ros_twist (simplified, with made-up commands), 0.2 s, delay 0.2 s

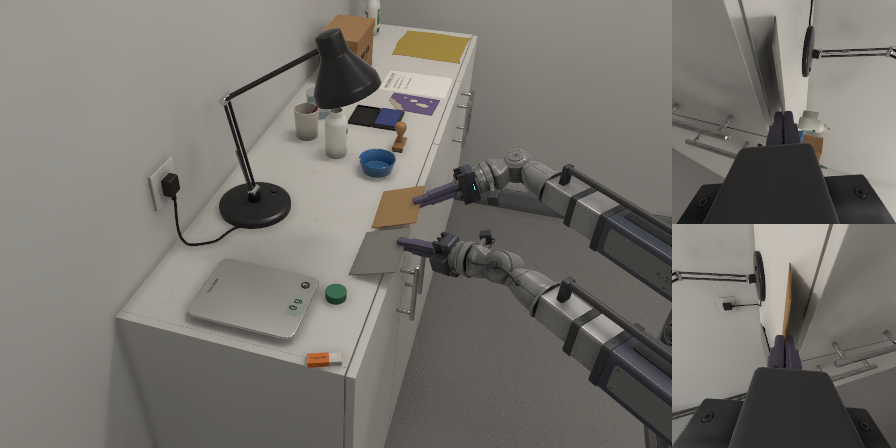R 640 -398 884, 84 44 -31, -34 -2 -94, 1. L 640 -241 885, 86 -41 -31, 34 0 94, 1. Camera 478 756 1725, 24 -75 -62, -95 -30 0

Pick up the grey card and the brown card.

right_twist: {linear: {x: 0.015, y: 0.000, z: 0.059}, angular: {x: 0.01, y: -0.26, z: 0.00}}
right_gripper: {position: 0.000}
left_twist: {linear: {x: 0.013, y: 0.029, z: 0.058}, angular: {x: 0.01, y: -0.25, z: -0.08}}
left_gripper: {position: 0.000}
